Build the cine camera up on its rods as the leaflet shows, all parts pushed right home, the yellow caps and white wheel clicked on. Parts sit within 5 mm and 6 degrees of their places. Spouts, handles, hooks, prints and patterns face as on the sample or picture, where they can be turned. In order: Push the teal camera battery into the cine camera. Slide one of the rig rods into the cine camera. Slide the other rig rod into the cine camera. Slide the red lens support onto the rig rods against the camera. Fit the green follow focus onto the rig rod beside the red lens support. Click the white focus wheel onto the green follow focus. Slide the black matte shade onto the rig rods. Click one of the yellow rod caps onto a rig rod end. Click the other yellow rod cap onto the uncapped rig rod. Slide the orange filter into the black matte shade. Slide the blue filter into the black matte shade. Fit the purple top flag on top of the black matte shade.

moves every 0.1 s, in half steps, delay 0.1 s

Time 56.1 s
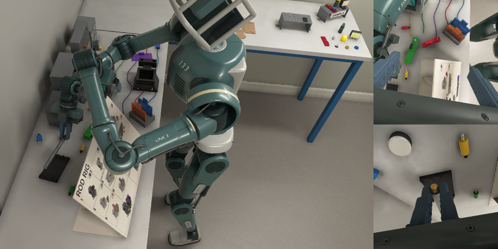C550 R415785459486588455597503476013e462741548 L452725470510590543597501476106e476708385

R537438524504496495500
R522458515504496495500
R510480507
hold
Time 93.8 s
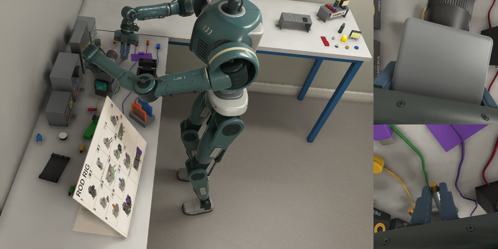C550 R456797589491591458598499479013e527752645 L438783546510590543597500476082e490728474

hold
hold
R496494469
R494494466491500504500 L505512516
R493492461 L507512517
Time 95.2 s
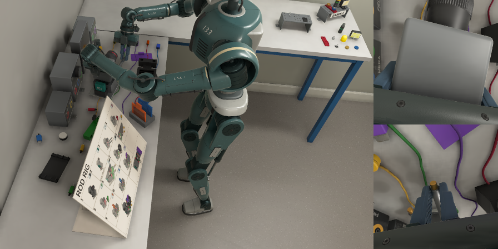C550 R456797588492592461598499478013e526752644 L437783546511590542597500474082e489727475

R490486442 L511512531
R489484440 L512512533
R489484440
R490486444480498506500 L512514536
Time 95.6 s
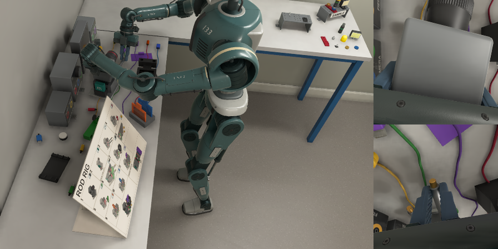C550 R456797586492592462597499478013e525752643 L437783545511591541596500474082e489727475

hold
L513514537
R489486447
R490486449
R490488456483498507500 L512514533
R491488465 L511514531
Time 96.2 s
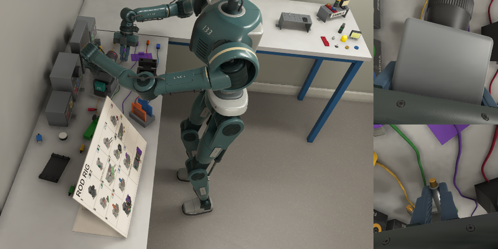C550 R456797586492592461597499478013e525753643 L437783545511591541596500473082e489727476

R493490476484498505500 L510514527
R494492487486500504500 L509514525
R496494498489500505500 L509514521
R498496504491500504510 L508514519
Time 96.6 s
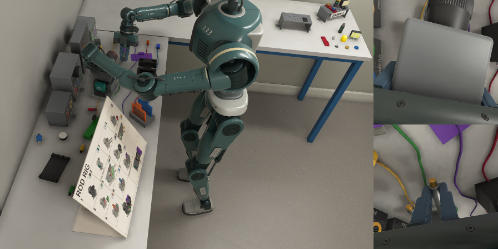C550 R455797586492591459598499478013e526752644 L437783545510591541597500475082e489727475

R498496504494500502507 L505514516
R499500506 L505514511
hold
hold
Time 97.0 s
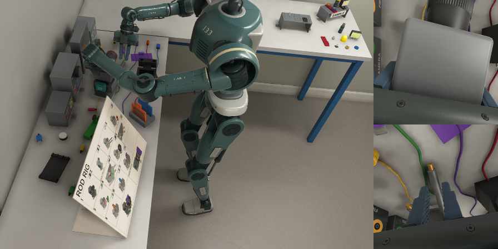C550 R455796587491590457598500478020e527752645 L438783545509591541597500477082e489727474

hold
hold
hold
hold
hold
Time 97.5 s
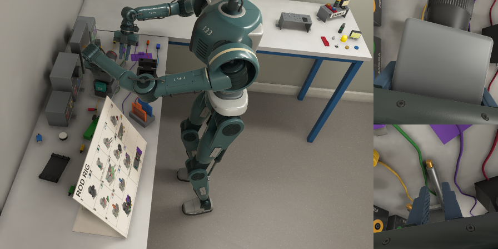C550 R455796587491590457598500478020e527752645 L437783545509591541597500477082e489727474

R498504504
hold
hold
hold
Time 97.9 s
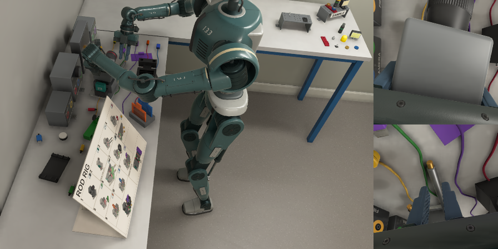C550 R455796587491590457598500478020e527752645 L438783545509591541597501477082e489727474

hold
R501502504498500501512 L503510512
R501504509496500501500 L503508508
R502506513494500502500 L501504504500500500500
R501508516494498502500 L501500502500500500510
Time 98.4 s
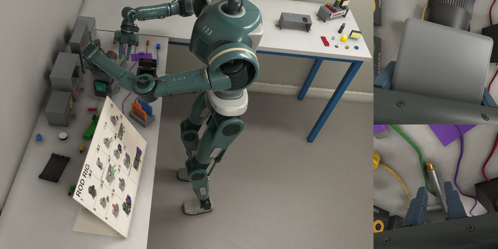C550 R456796588490589456598500478032e528752645 L437783545509590541597500477082e489727474

R502508518492498503500 L501500502498500501506
R502508518491498501500
R503508512494500502500 L500500500499500498500
R503504508496500501500 L500500500502500496500
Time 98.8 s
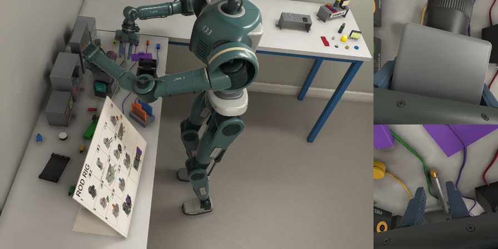C550 R456798591490586451598500479032e531751647 L438783545509591541597501477088e489727473

hold
hold
R500502500
hold
hold
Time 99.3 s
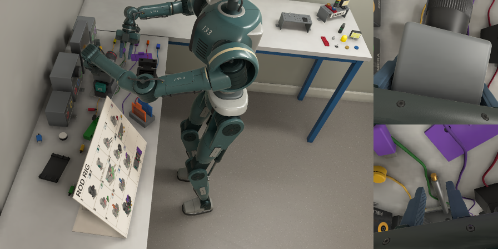C550 R456799592490585449598500480032e532751647 L438783545511590542597499477088e489727474

hold
R501500497
R501498497
hold
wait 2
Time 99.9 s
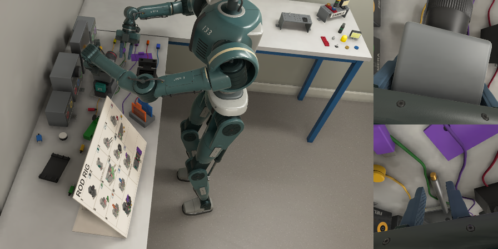C550 R456798592490585449598500480032e532751647 L438783545511590542597499477088e489727474

L500500500500500500481
hold
hold
hold
hold
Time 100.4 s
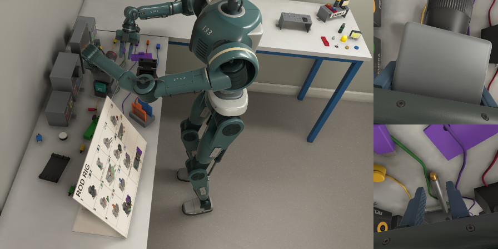C550 R456798592490585449598500480032e532751647 L438783545510590542597500477082e489727474

hold
R501504497 L500502500500500500500
R499508496 L500504500
R497514492
R495516489 L500506500
R497520488 L500508500
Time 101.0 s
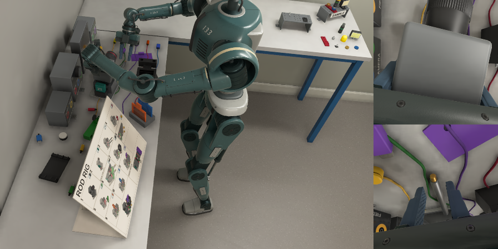C550 R456800591490585449598500480032e532752647 L438783545510590542597500477082e489727474

R497520488 L500510500
R498516489
R497512492 L500512500
hold
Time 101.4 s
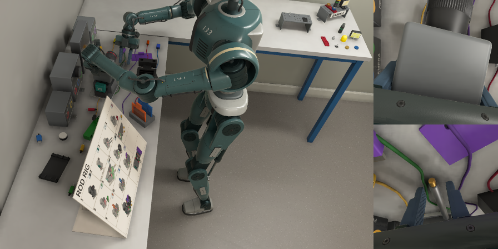C550 R456804588490585449598500480032e531754644 L438783545510590542597500477082e489727474

R497504499
hold
hold
hold
R500500500500500500468
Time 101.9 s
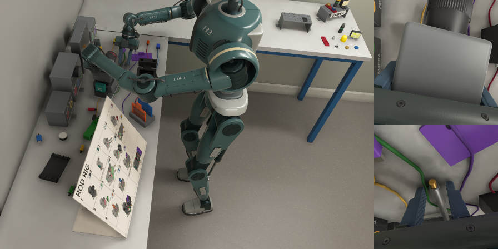C550 R456805588489585449598500480032e531754644 L438783545510590542597500477082e489727474

hold
hold
hold
hold
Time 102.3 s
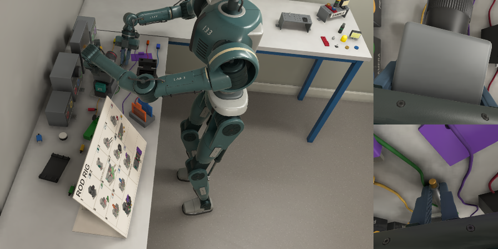C550 R456804588489585449598500480013e531754644 L438783545510590542597500477082e489727474

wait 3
R498498501
R498496501
R500488500502500499500
R500482500
R502478503504502499500
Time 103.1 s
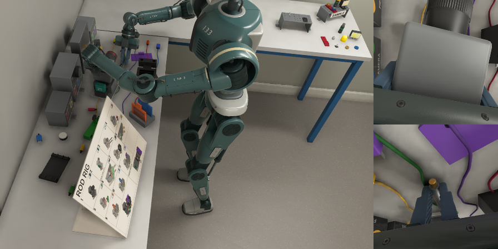C550 R456803588490586449598500480013e531754644 L438783545510590542597500477082e489727474

R503476505506502498500
R503476505508502497500
R501478504506502498500
R501484504504500499500
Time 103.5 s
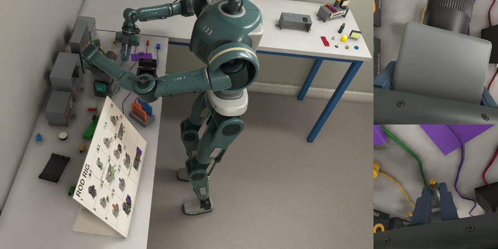C550 R456798589490588453598500478013e530752646 L438783545510590542597500477082e489727474

R499490503502500499500
R498496501
hold
hold
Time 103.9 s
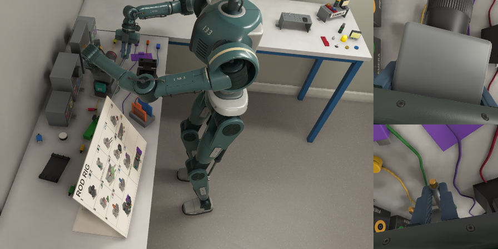C550 R457796589490589455598500478013e529750647 L438783545510590542597500477082e489727474

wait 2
R498500494
R496500491
R495500484
R495502482
